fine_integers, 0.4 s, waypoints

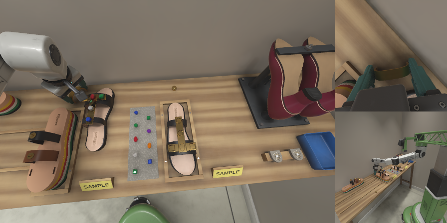R 462 672 27, -7 32 -95, 98 20 0, 65. Base. Head 40 66. Camera 488 233 437, 31 26 -91, 64 -77 0
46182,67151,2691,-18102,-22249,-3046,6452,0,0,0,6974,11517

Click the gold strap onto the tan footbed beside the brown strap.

45261,66475,10211,-18546,-21901,-3135,5441,8,-5,-1,6967,11516
